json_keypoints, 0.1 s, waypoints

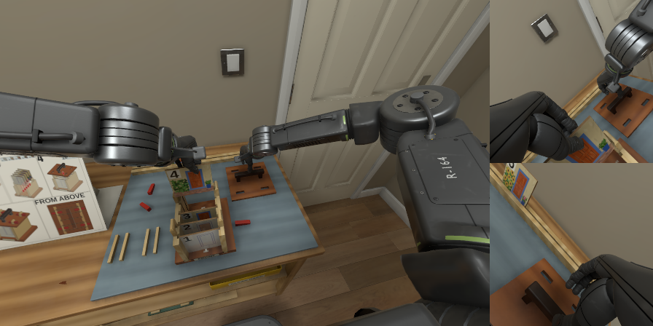R 590 -122 95, 0 0 -100, 99 16 0, 36, tips 13 15 104, 18 63 105, 3 64 105, -11 64 102, -23 66 92. L 446 34 262, 4 -14 -99, -98 18 -7, 0, tips 13 -32 104, 17 -45 106, 4 -44 104, -11 -39 102, -23 -41 91. Base. Head -12 44. Camera 134 -17 564, 70 -15 -70, -21 -98 0
{"right": {"points": [590.8, -121.8, 215.5, 562.5, -126.0, 95.6, 617.9, -117.3, 95.4], "thumb": [12.8, 14.8, 104.2], "index": [17.9, 63.2, 105.2], "middle": [3.2, 63.6, 105.4], "ring": [-10.6, 64.3, 101.9], "little": [-23.0, 65.8, 92.0]}, "left": {"points": [440.7, 50.9, 381.1, 436.2, 36.0, 261.7, 455.8, 32.4, 263.1], "thumb": [12.7, -32.4, 104.5], "index": [17.2, -45.3, 106.1], "middle": [4.1, -44.2, 104.1], "ring": [-11.2, -39.4, 102.3], "little": [-23.1, -40.5, 91.5]}, "base": [0.0, 0.0, 0.000], "head": [-0.210, 0.769]}

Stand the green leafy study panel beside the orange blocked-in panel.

{"right": {"points": [590.9, -122.1, 215.4, 562.7, -126.2, 95.6, 617.9, -117.5, 95.3], "thumb": [13.0, 14.6, 104.2], "index": [17.9, 63.3, 105.1], "middle": [3.3, 63.6, 105.4], "little": [-22.6, 65.3, 91.9]}, "left": {"points": [441.5, 42.1, 363.1, 436.2, 32.9, 243.1, 456.7, 28.4, 244.4], "thumb": [12.5, -47.0, 99.2], "index": [16.7, -34.9, 102.1], "middle": [3.1, -43.2, 104.1], "ring": [-9.2, -34.4, 100.3], "little": [-22.8, -39.8, 92.2]}, "base": [-0.2, -0.3, 0.000], "head": [-0.193, 0.767]}
